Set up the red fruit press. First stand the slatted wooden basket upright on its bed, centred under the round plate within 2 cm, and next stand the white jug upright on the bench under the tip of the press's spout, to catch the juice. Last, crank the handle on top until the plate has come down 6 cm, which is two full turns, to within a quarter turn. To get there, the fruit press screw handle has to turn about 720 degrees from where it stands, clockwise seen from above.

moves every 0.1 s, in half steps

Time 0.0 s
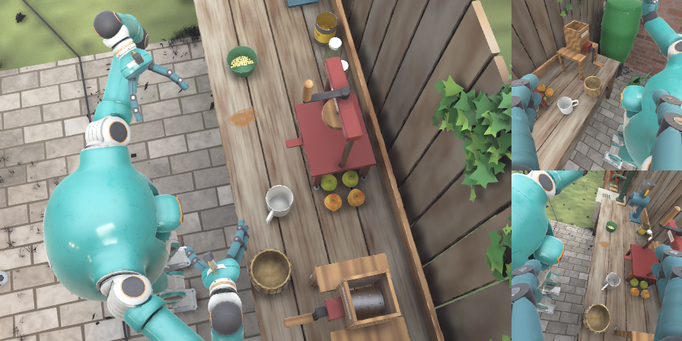C570 R476844333483551584590472535126t500425646i512574647m488574647e479882254 L434846428556547432423500437126t500575645i512426647m488426647e400885501

hold
Lt500502499i500498499m500498499
Lt500510494i500490495m500490495
Lt500519488i500480489m500480489
Lt500522483i500476484m500476484
Lt500517485i500481486m500481486
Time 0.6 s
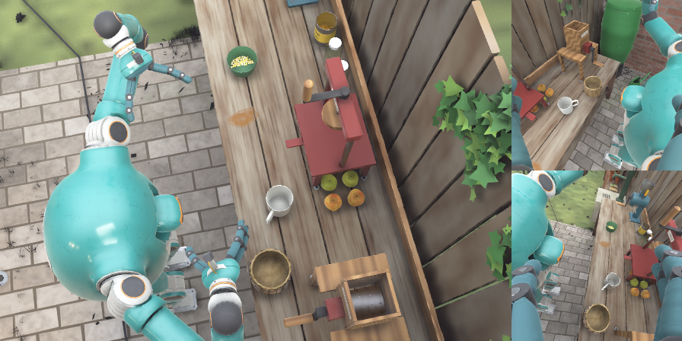C570 R476844333483551584590472535126t500425646i512574647m488574647e479882254 L434846428556547432423500437126t500595632i512405634m488405634e400885501

Lt500510491
hold
hold
L502502500i500499499m500499499
L517514498
L536530497498502500500t500499501i500499500m500499500
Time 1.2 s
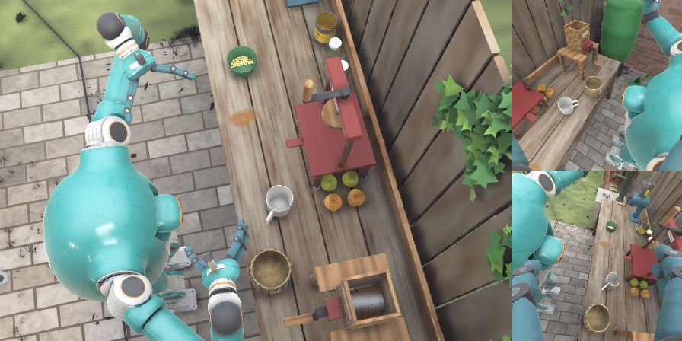C570 R476844333484551584590472535126t500425646i512574647m488574647e479882254 L437848427556546431423500437126t500602626i512399629m488399629e401887501

L559548494
L577562490497504497500t500499500
L580570487497504497500t500498502i500503502m500503502
L580572487497502497500t500499501i500502501m500502501
L576576484497502497500t500498502
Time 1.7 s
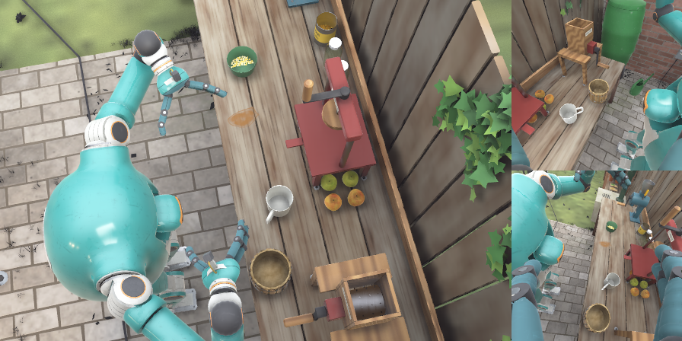C570 R476844333484552584590472535126t500425646i512574647m488574647e479882254 L457866424554543428420499439126t500600627i512400631m488400631e409905498

L573578479497504497500t500499501i500501500m500501500
L570580476497504497500t500497502
L566582473497502497500t500499501i500501501m500501501
L561586470497502497500
L558586467497502497500
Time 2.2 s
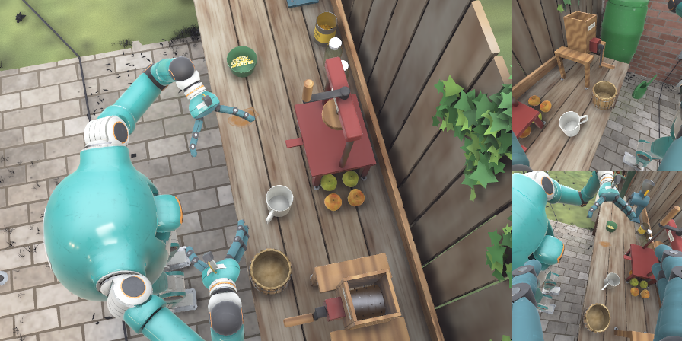C570 R476844333484552584590472535126t500425646i512574647m488574647e479882254 L474886417553539425418499442126t500598629i512401631m488401631e412925489

L552588466497502497500i500501501m500501501
L549590463497504497500t500499501i500502501m500502501
L545590460t500496503i500500499m500500499
L540592456499502498500t500499501i500501500m500501500
L534592453497504497500t500498502
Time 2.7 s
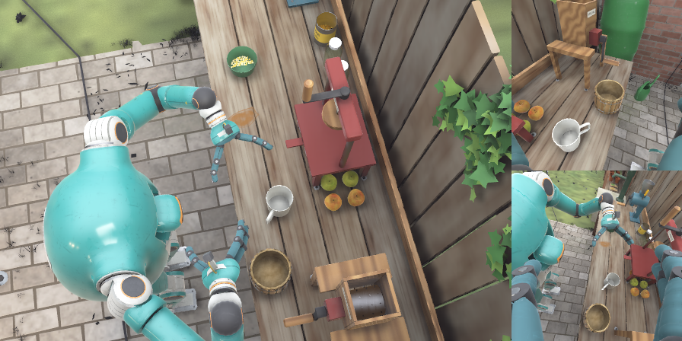C570 R476844333484552584590472535126t500425646i512574647m488574647e479882254 L488914405551535421416500446126t500596631i512403632m488403632e411942478

L531592452496504499500t500499500
L529592450496502499500t500500499i500501501m500501501
L523592448499502498500t500500499i500502501m500502501e485548447
L518594447499504498500t500501500
L516592444497504497500t500499501i500502501m500502501
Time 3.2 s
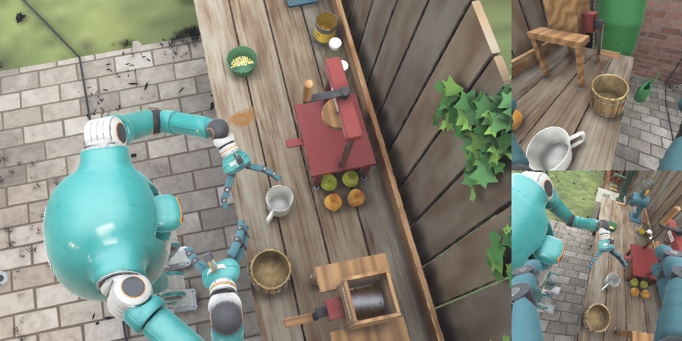C570 R476845333483552584590472535126t500425646i512574647m488574647e479882254 L495939390548531418414500449126t500596631i512405633m488405633e407956464

L512592443t500498502i500502502m500502502
L508592442498502500500t500499501i500501500m500501500
L506590442496504499500t500499501i500502501m500502501e485530447
L502590441497504497500i500501500m500501500
L499590438
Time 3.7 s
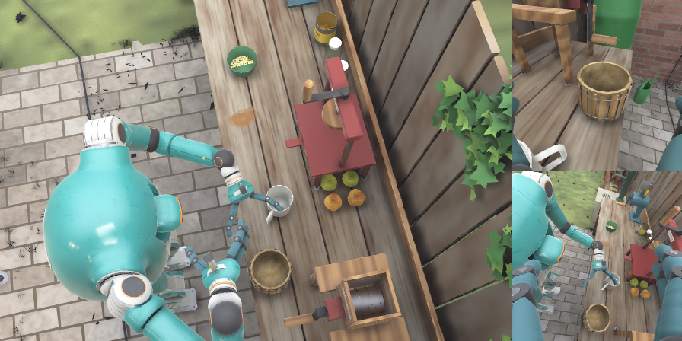C570 R476845333483552584590472535126t500425646i512574647m488574647e479882254 L497962376547527416413500452126t500595632i512407634m488407634e402964450

L498584442498502500500
L499566454498502500500
L500546469
L498524485
L499506496500500500500
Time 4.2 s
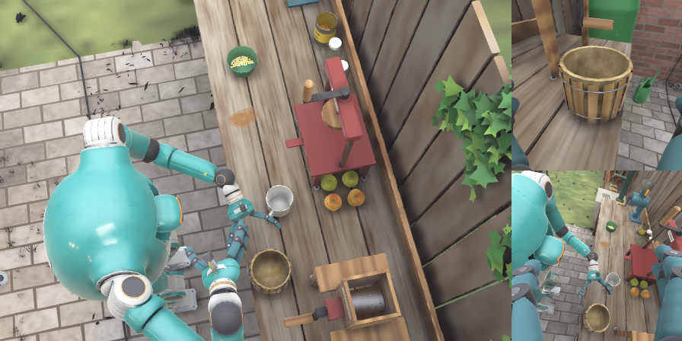C570 R476844333483551584590472535126t500425646i512574647m488574647e479882254 L496978365546526415412500452126t500594632i512407634m488407634e401967442

hold
hold
L510508484
L521516466e520502468
L529524450e530502456
L534528438t500497503i500503502m500503502e539500452
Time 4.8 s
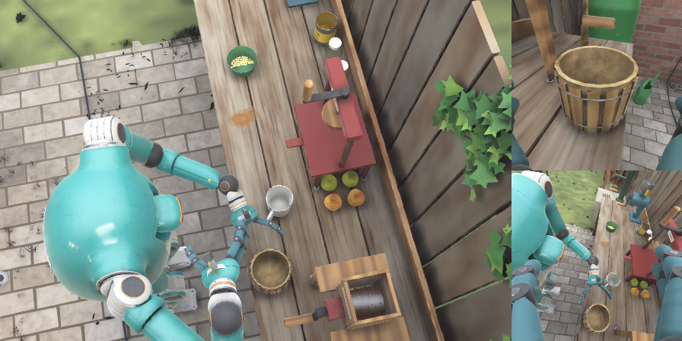C570 R476844333484551584590472535126t500425646i512574647m488574647e479882254 L501981358546526415412500453126t500594632i512407634m488407634e405967436

L534526440t500496502i500504502m500504502e538498454
L530520448t500497502i500503502m500503502e535494459
L523514456t500497502e529494466
L517510465t500491505i500506503m500506503e522494470
L509508480t500501500i500499500m500499500
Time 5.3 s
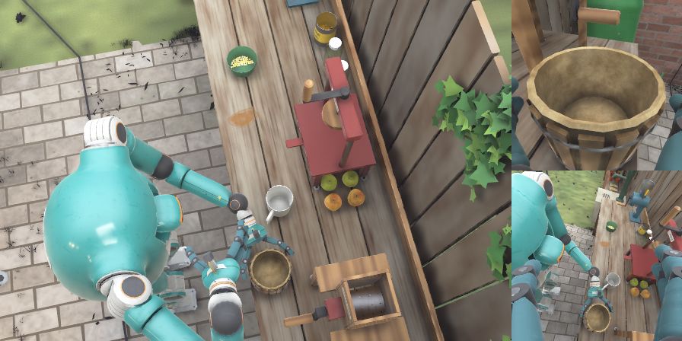C570 R476845333483551584590472535126t500425646i512574647m488574647e479882254 L508986344546526415412500453126t500588636i512412637m488412637e414966425

Lt500495503i500505503m500505503
L500502500t500503499i500499500m500499500
Lt500497502i500503502m500503502
Lt500500501i500501501m500501501
Lt500491506i500510507m500510507
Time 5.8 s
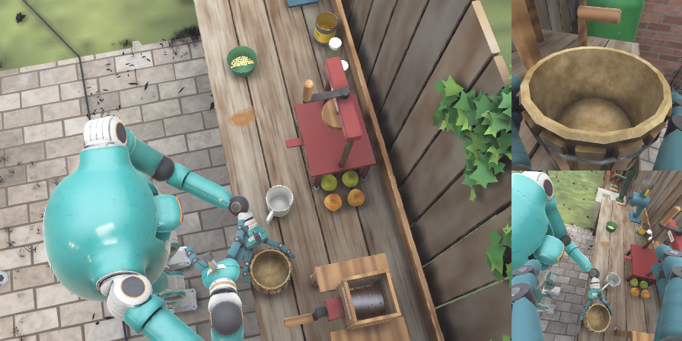C570 R476845333483551584590472535126t500425646i512574647m488574647e479882254 L508986343546526415412500452126t500586639i512414639m488414639e414966424

Lt500489507i500510507m500510507
Lt500488506i500511507m500511507
Lt500490503i500512504m500512504
Lt500504498i500501500m500513502
Lt500501500i500505502m500503501
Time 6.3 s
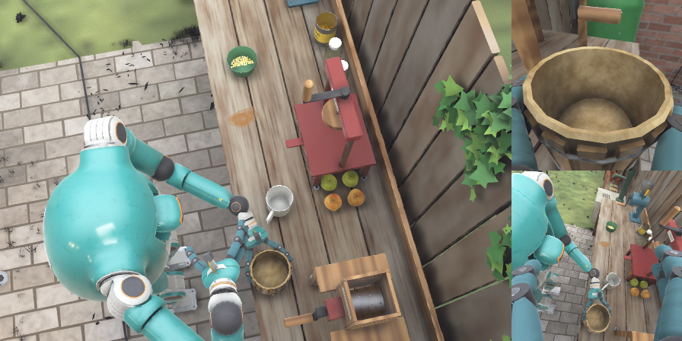C570 R476845333483551584590472535126t500425646i512574647m488574647e479882254 L509986343546526415412500452126t500579643i512425645m488429646e414966424

Lt500489504i500509504m500506503
Lt500477507i500517505m500511504
Lt500477506i500517505m500514504
Lt500473508i500522505m500520504
Lt500474507
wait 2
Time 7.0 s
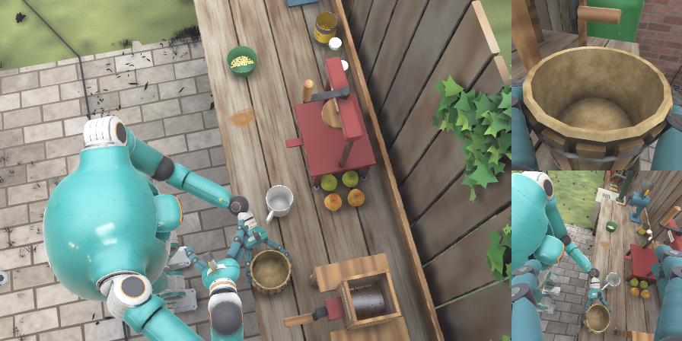C570 R476844333483551584590472535126t500425646i512574647m488574647e479882254 L508986343546526415412500452126t500575645i512428646m488429647e414966424

L500478500500498500500
L500454500500494500500
L501426504500492498500
L499408514500488498500e485506500
L497406536498484500500e476510498
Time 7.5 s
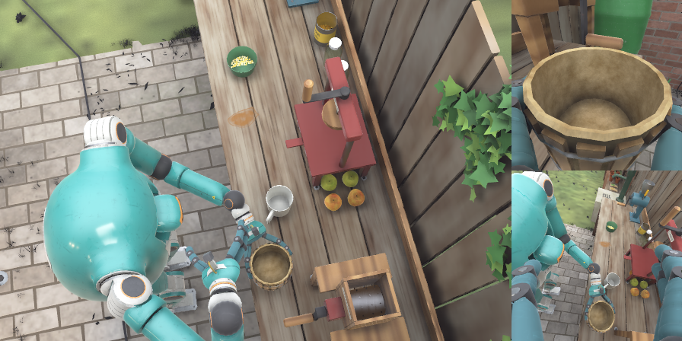C570 R476845333483551584590472535126t500425646i512574647m488574647e479882254 L508969346553526419416500446126t500575645i512428646m488429647e413967426

L498420559498480500500e472510503
L500438581500478500500e470508513
L500452591500478500500e468506521
L498462597498478500500e469504525
L500466597498478500500e470502528
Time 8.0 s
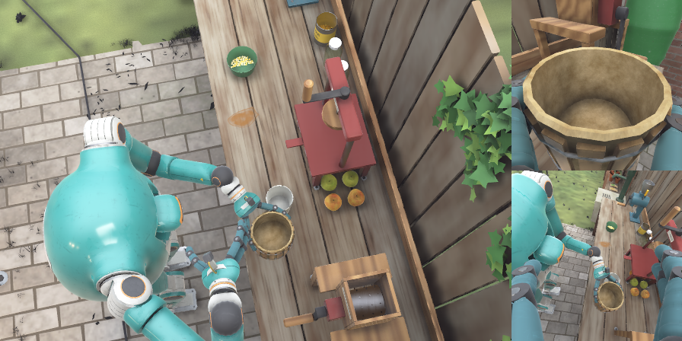C570 R476844333483551584590472535126t500425646i512574647m488574647e479882254 L508955370568526432429500429126t500575645i512428646m488429647e404969430

L502468598500480500500e477502527
L504468598500480500500e481500526
L506474600500480500500e483498529
L508476601500478498500e487498528
L510480599500476500500e490498524
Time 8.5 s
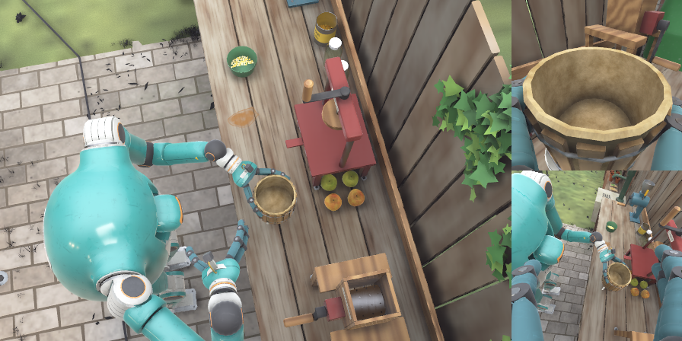C570 R476845333483551584590472535126t500425646i512574647m488574647e479882254 L510948398581526447445500416126t500575645i512428646m488429647e399968438

L514482600500476500500e493498521
L518484599499476498500e496496517
L518490599498474500500e497496514
L520494600500472500500e501496513
L525496599502474500500e507496512
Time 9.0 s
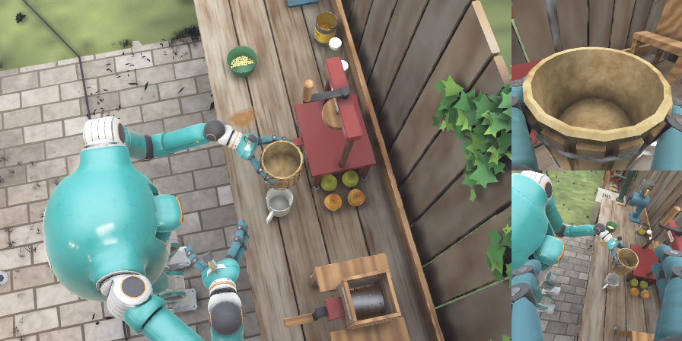C570 R476844333484551584590472535126t500425646i512574647m488574647e479882254 L516945427591526468467500406126t500575645i512428646m488429647e398967443

L525500599500474500500e512496509
L527496599500474500500e515494508
L525498597500474500500e516494508
L524498593500476498500e518494509
L519502573500480500500
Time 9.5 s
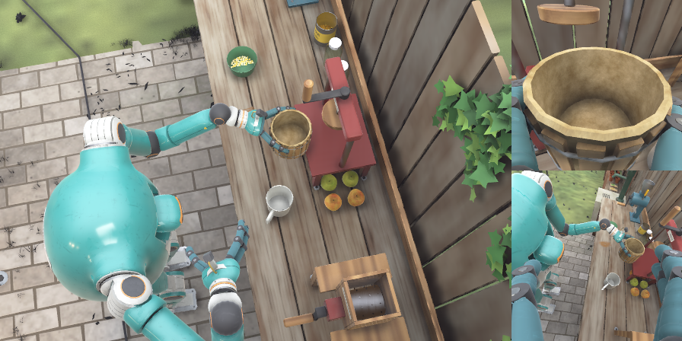C570 R476845333483551584590472535126t500425646i512574647m488574647e479882254 L523945454596526490489500401126t500575645i512428646m488429647e402966446

L513498549500486500500
L507498522
L500498506
L498498500500498500500
hold
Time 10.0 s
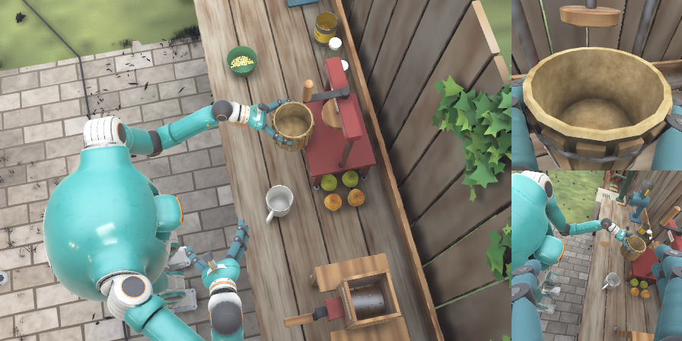C570 R476844333483551584590472535126t500425646i512574647m488574647e479882254 L524944458596526494494500400126t500575645i512428646m488429647e404965446

hold
L516500500
L539504500
L564506500
L580506502500500498500
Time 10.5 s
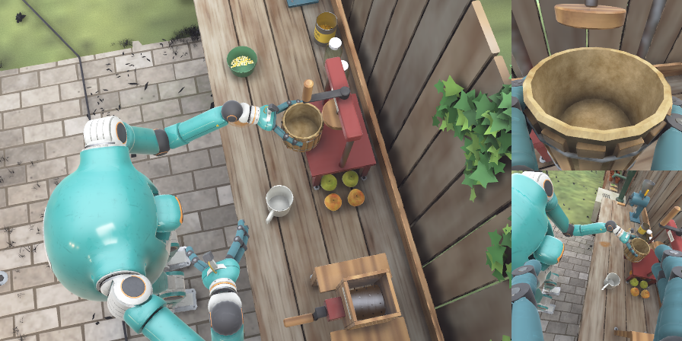C570 R476845333483551584590472535126t500425646i512574647m488574647e479882254 L535945458597526494494500400126t500575645i512428646m488429647e411963447

L586506503e570472499
L583506504e569470497
L581504504e568464501
L577502507e563462503
L561500505e551466502
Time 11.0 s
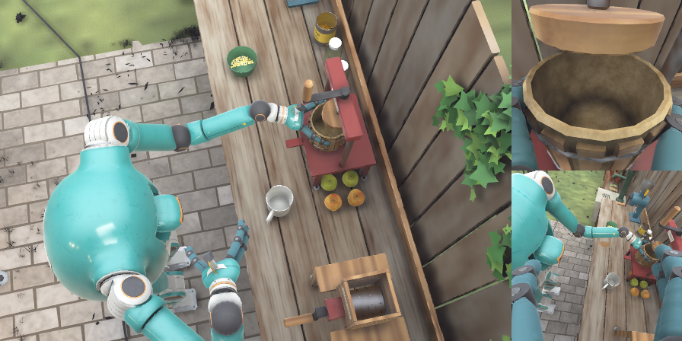C570 R476845333484551584590472535126t500425646i512574647m488574647e479882254 L557947460597525494494500400126t500575645i512428646m488429647e429954447

L543502502e537474501
L520498501e518486501
L506498501e506496500
hold
hold
L498506500
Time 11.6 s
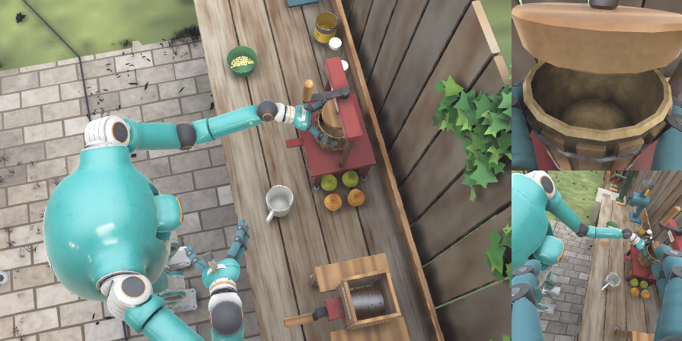C570 R476845333483551584590472535126t500425646i512574647m488574647e479882254 L561947461597525495494500400126t500575645i512428646m488429647e434950447

L496514499502500500500t500480506i500515504m500514503
L496512499t500494503i500505502m500505502
Lt500501500i500499500m500499500
Lt500502499i500499500m500498500
Lt500502499i500498500m500498500
Lt500503498i500498499m500497499
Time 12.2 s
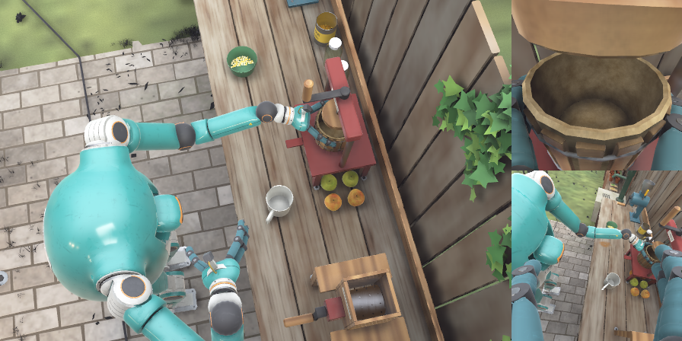C570 R476845333483551584590472535126t500425646i512574647m488574647e479882254 L561949461597525495494500400126t500578644i512424645m488425646e434951447

L500502500t500512493i500489494m500489494
Lt500512492i500486491m500487492
Lt500508494i500490493
Lt500502498i500496497
hold
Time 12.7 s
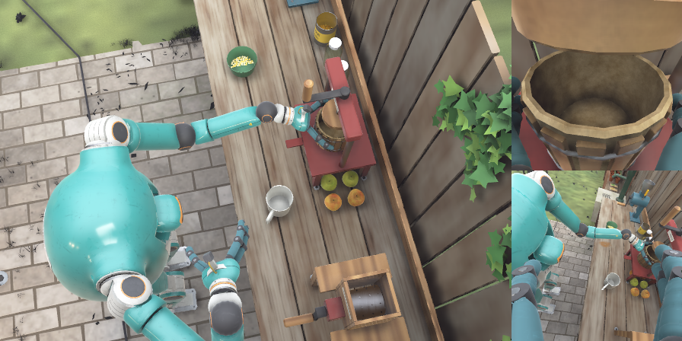C570 R476845333483551584590472535126t500425646i512574647m488574647e479882254 L561949461597525495494501400126t500589636i512411637m488413638e434951447

hold
Li500501501
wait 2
R504518507500504502500 L478498499
R508538517500506502500t500501500i500499500m500499500 L451498498
R512562526499510504500 L423498495498500500500
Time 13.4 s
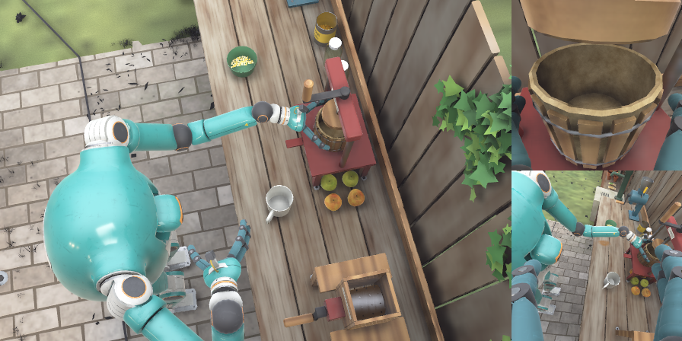C570 R477849335485552584591473533126t500425646i512573647m488573647e479885253 L556949460597525495494501400126t500589637i512412638m488412638e429954447

R516580533499514504500 L405492493e421546493
R520588536499516506500 L395484490e418542490
R522590536499516506500 L400470487t500496502i500505503m500505503e425532494
R521592538499518506500t500504501i500497501m500497501 L418444490499502496500t500495504m500506504e446518503
R521592538499518506500t500501500i500501500m500501500 L436422490500504494500t500492506i500506504m500509506e472504514
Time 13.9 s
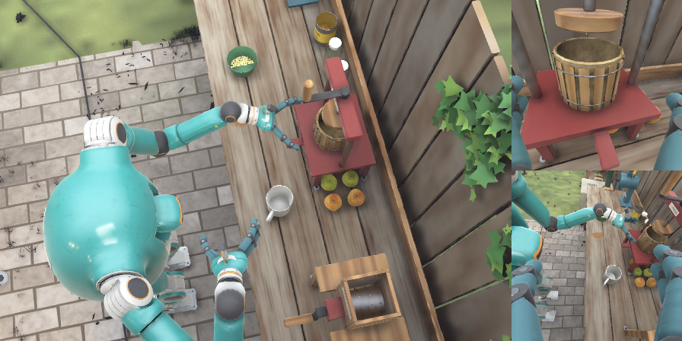C570 R482871343494553585595478521126t500426646i512572647m488572647e475901250 L531944458597525495494500400126t500587638i512414639m488414639e409964446

R521590538499516506500t500504501i500497501m500497501 L452404492498506491500t500495504i500505503m500504503e495494521
R521590538499516506500t500500499i500499499m500499499 L462398495498506491500t500492505i500508505m500508505e510488525
R521590538499516506500t500503501i500497501m500497501 L468396494498506491500t500492503i500501500m500501500e520482528
R521590538499516506500t500499499i500500499m500500499 L470396495499506489500t500495502i500503501m500505502e525478531
R521590538499518506500t500503501i500499501m500499501 L472394495499506489500t500499500i500503502m500504502e531474533
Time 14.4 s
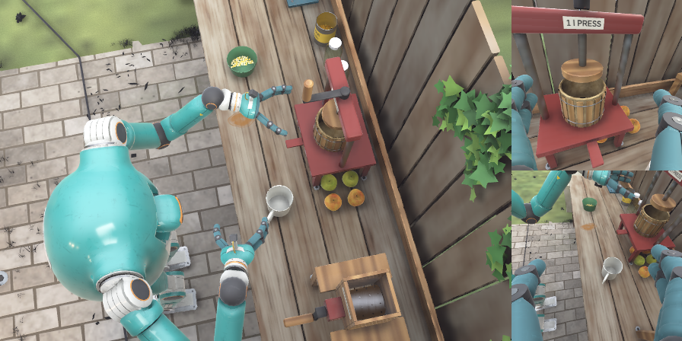C570 R489899355505554584599485504123t500430646i512570647m488570647e471913250 L518914455598516489489499401126t500575645i512422644m488422644e412960453

R521590538499518506500t500499499i500500499m500500499 L476396496499506489500t500494500i500509503m500510502e537470532
R521588538499516504500t500503500i500498500m500498500 L482392499498506485500t500492501i500510503m500510502e541464533
R521590538499516506500t500499499i500499499m500499499 L489394501498508485500t500492500i500511501m500513500e546460530
R523590539499518506500t500503501i500499501m500499501 L505396503496510483500t500490500i500513500m500512500
R523590539499518506500t500499500i500501500m500501500 L521402507497510479500t500491500i500511500m500511500
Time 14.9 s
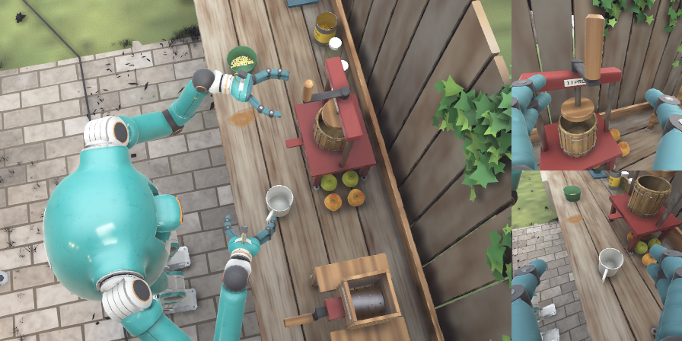C570 R495922365514556582599490490120t500431646i512568647m488568647e468927256 L514887455598504483483499401114t500567645i512434647m488437647e424949461

R521592538499518506500i500500499m500500499 L531432510499508481500t500492500i500511500m500512500
R523590539499518506500t500499499i500499499m500499499 L531458510498506485500t500494500i500512500m500512500
R523590541499516506500t500504500i500499500m500499500 L519482507t500494500i500512500m500511500
R521588540497516505500t500500499 L508494502t500493500i500512500m500512500
R521590538497518505500t500500499 Lt500492500i500512500m500512500
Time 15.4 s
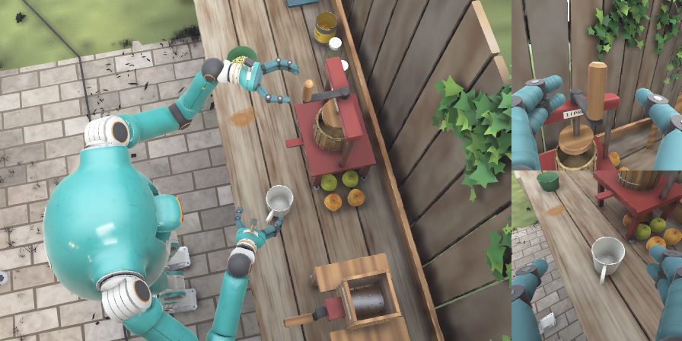C570 R502951376524559577596496473117t500433646i512568647m488568647e464942267 L521873457597492477477500403081t500553646i512455647m488457647e430944463

R523590539499518506500t500499500 Lt500491500i500512500m500512500
R521590538499516506500t500504502i500497501m500497501 Lt500491500i500512500m500505500
R519584538499516504500t500501500i500499499m500499499 Lt500491500i500505500m500505500
R515566529499512504500t500503500i500499500m500499500 Lt500491500i500505500m500504500
R512544519499508504500t500506501i500496501m500496501 Lt500489500
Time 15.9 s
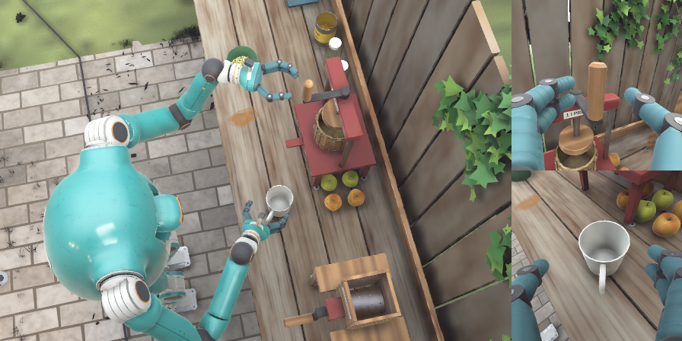C570 R507974386532561572591500460114t500435646i512566647m488566647e457954279 L521873457597492477477500403055t500540646i512468647m488468647e430944463

R506522510t500498500i500501500m500501500 Lt500496499i500506499m500505499
R501506502500502500500 Lt500498500i500501500m500501500
Ri500502499m500502499 Lt500496499i500502499m500503499
Rt500498499 Lt500488498i500506499m500507499
R500502500 Lt500499500i500499500m500501500
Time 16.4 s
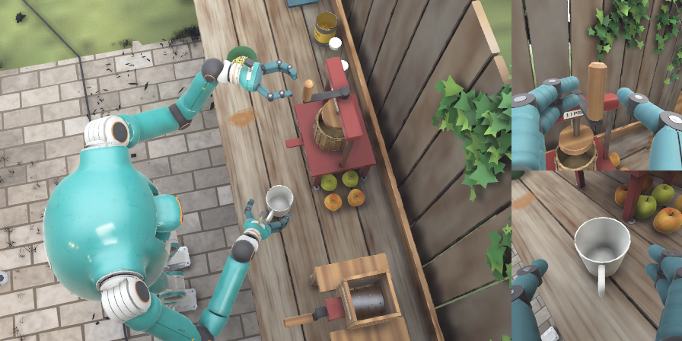C570 R508977387533562571591500458116t500433646i512566647m488566647e456955281 L521873457597491477477500403043t500532645i512472646m488472646e430944463

R506516501 Lt500501501i500497501m500497501
R513532507
R520542526
R524544545
R521540547
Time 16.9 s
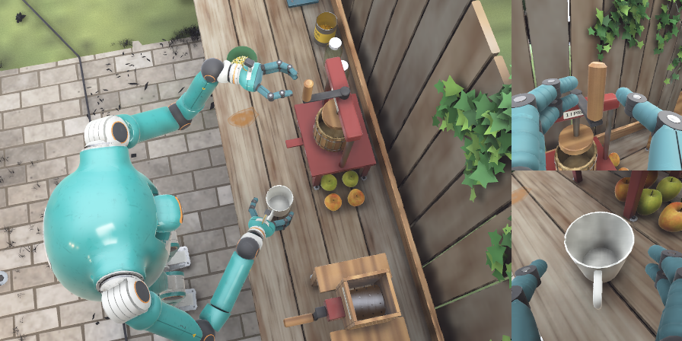C570 R512986392533561572591501457117t500432645i512566647m488566647e457956287 L521873457597492477477500403043t500531646i512470647m488471647e430944463

R517534539
R516526533
R512522528
R506514516
hold
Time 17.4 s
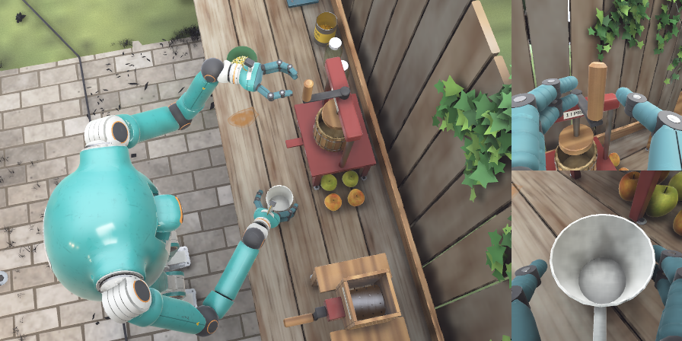C570 R516993400533561571590500457117t500432645i512566647m488566647e459957296 L521873457597491477477500403044t500531646i512470647m488471647e430944463

hold
Rt500505500i500496500m500496500
Rt500513500i500488500m500488500
Ri500488500m500488500
Rt500508500i500488500m500488500
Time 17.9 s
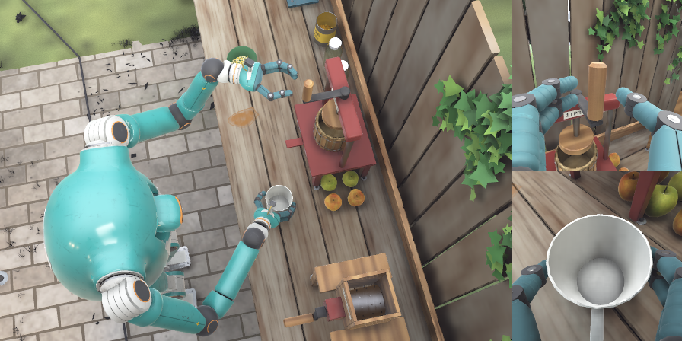C570 R516993400534561571590500457094t500444645i512555647m488555647e459957296 L521873457597491477477500403044t500531646i512470647m488471647e430944463

Rt500505500i500502500m500488500
Rt500504500m500490500
Rt500499500i500499500m500501500
Rt500500501i500492500m500497500
Rt500506501i500488500m500493500
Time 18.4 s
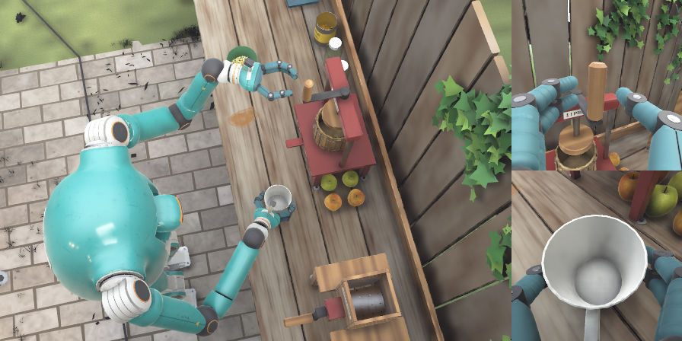C570 R516993400534561571590500457090t500445646i512553647m488550647e459957296 L521873457597491477477500403044t500531646i512470647m488471647e430944463

Rt500511501i500488500m500490500
Ri500491500
Rt500515500i500488500m500487500
Ri500487500
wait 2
R500490515
R500484533498498500500
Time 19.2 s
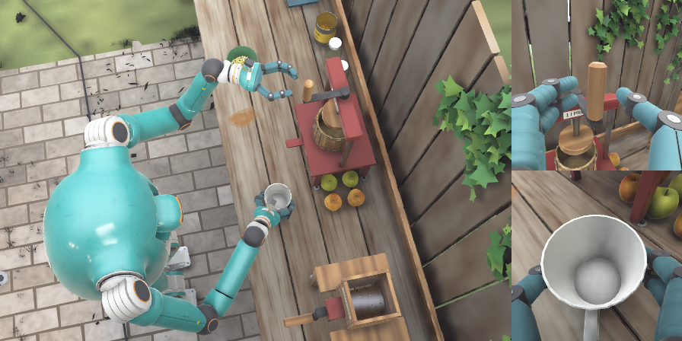C570 R516991403533561571590500457086t500446646i512550647m488548647e459957297 L521873457597491477477500403044t500531646i512470647m488471647e430944463

R500484556499494498500e526486544
R500490572500490500500
R501494585500486500500
R501496593500486500500
R501500593500486500500
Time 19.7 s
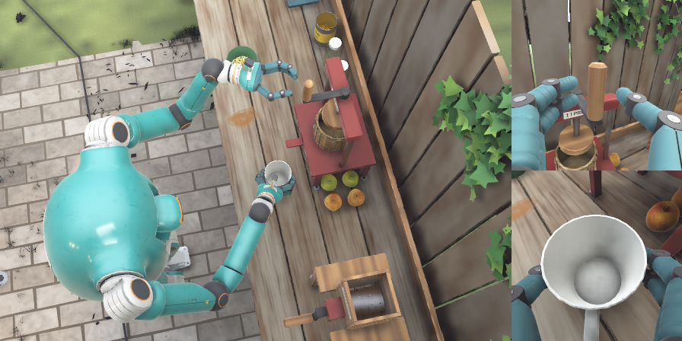C570 R517990425526562575595500467086t500446646i512550647m488548647e466951314 L521873457597491477477500403044t500531646i512470647m488471647e430944463

R499502593498488500500
R500500591498488500500
R499500584500488500500
R498502564500492500500
R498502541500496500500
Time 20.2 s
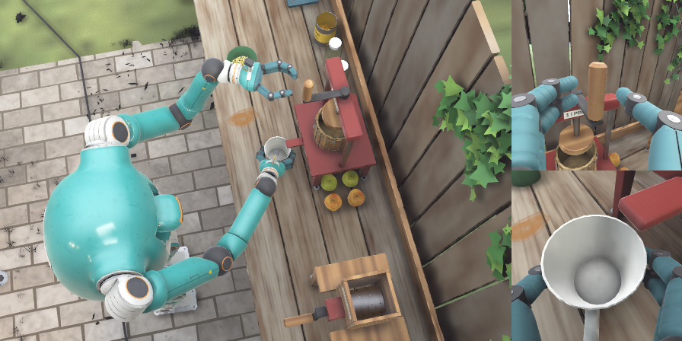C570 R517990446518562576597500477086t500446646i512550647m488548647e469939339 L521873457597491477477500403044t500531646i512470647m488471647e430944463

R501500519500498500500
R501500504
hold
hold
R506504500
R511508499
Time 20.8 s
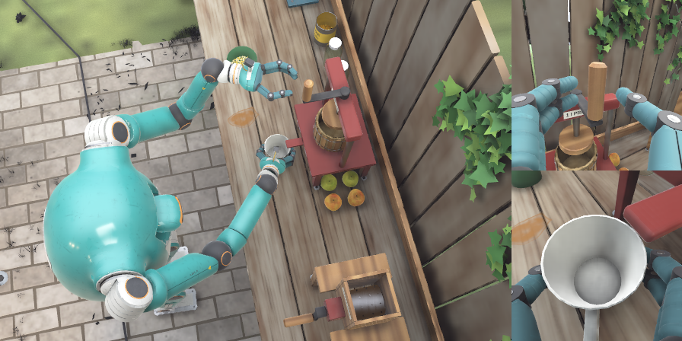C570 R518991448518562577597500477086t500446646i512550647m488548647e468936343 L521873457597491477477500403044t500531646i512470647m488471647e430944463

R513508499
R512508501
R512508501
R511508499t500510500i500490500m500490500
R506506500500498500500t500503500i500497500m500497500
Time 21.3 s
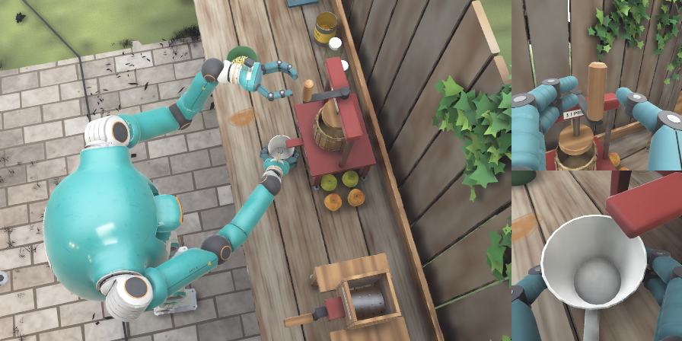C570 R521993448518561577597500477086t500446646i512550647m488548647e468933347 L521873457597491477477500403044t500531646i512470647m488471647e430944463

Rt500499500i500501500m500501500
Rt500499500i500502500m500503500
Rt500498500i500504500m500504500
Rt500497500i500505500m500504500 L500500500
Rt500490500i500511500m500513500
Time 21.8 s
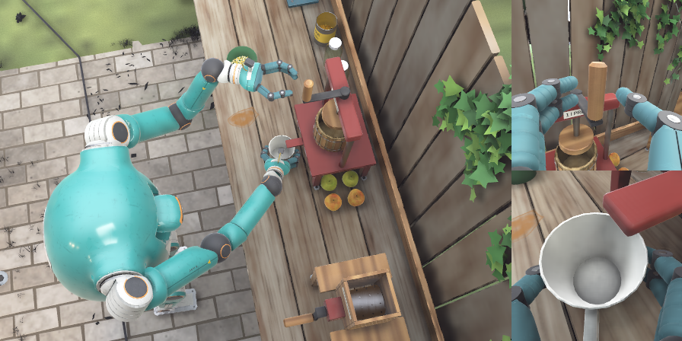C570 R521993448517562577597500478093t500443645i512554647m488552647e468933348 L521873457597492477477500403044t500531646i512470647m488471647e430944463

Ri500511500m500513500
hold
hold
hold
Ri500501500
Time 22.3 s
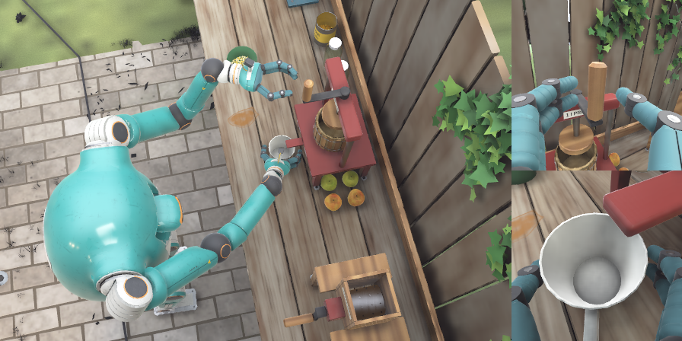C570 R521993448518562577597500478113t500434645i512564647m488564647e468933348 L521873457597491477477500403044t500531646i512470647m488471647e430944463

Rm500501500
hold
hold
R498488485
R493474469
R490462450500502500500e527534410
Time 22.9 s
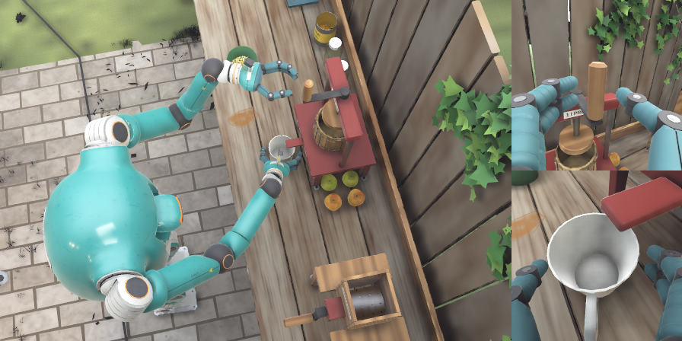C570 R520989443518562577597500478115t500434645i512565647m488565647e470936340 L521873457597491477477500403044t500531646i512470647m488471647e430944463

R486452439
R486452426502502500500
R487452418502504500500
R493458412504508499500
R496466408506512500500
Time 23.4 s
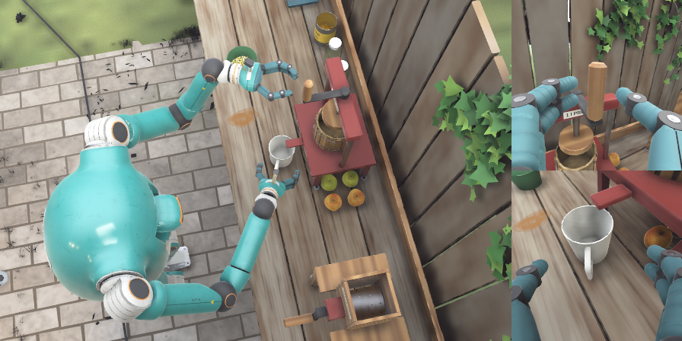C570 R517977421523560576596499472115t500434645i512565647m488565647e473945313 L521873457597491477477500403044t500531646i512470647m488471647e430944463

R499472405506514500500e482524407
R499474407504514499500e481516413
R498480425504512499500e480512431
R499486448504508499500e485508453
R501492471502504500500e492504475
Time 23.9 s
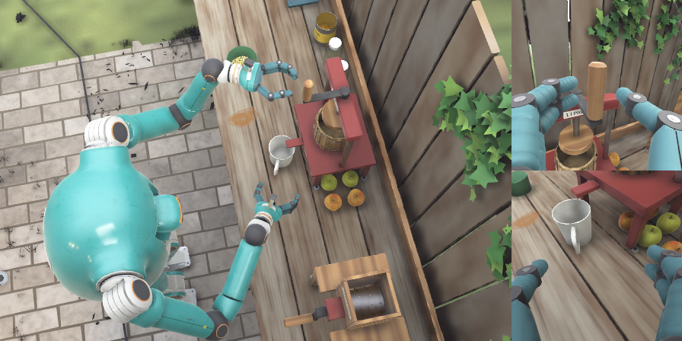C570 R517971401531557576592500462115t500434645i512565647m488565647e467950292 L521873457597492477477500403044t500531646i512470647m488471647e430944463

hold
hold
R500500500
R500500500
L511500499e508498492
L528500497e517494488
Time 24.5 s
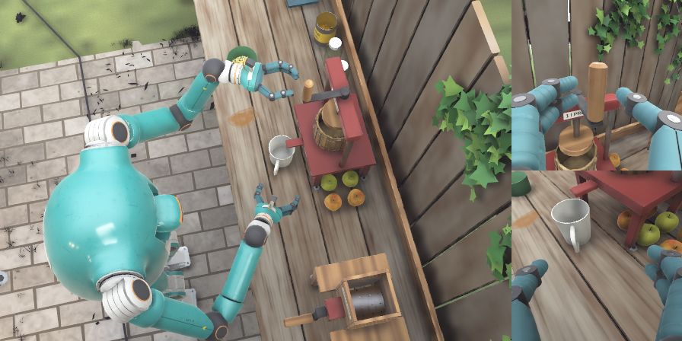C570 R517971400531557576592500462115t500434645i512565647m488565647e467950291 L523873457597491477477500403044t500531646i512470647m488471647e431944463

L541500492e524490487
L548500491t500498500i500502500m500502500e526488488
L547498493t500495500i500505500m500506500e528486488
L543498492t500495500i500505500
L526500502500498500500t500499500i500501500m500501500
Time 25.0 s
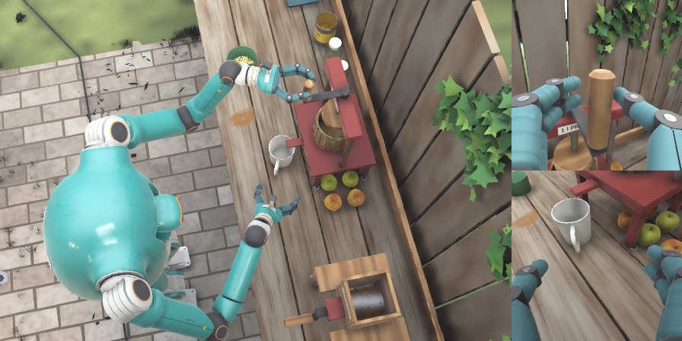C570 R516971400531557576593500462115t500434645i512565647m488565647e467950291 L535873455597491477477500403035t500527646i512475647m488475647e438941459

L501498521500494500500t500494499i500505499m500504499
L487502542500492500500t500496499i500503499m500503499
L482502562500490500500t500497499i500500499m500500499
L485502577500488500500t500500499i500496500m500496500e483498520
L489504584500486500500t500500499i500495501m500495501e485496519
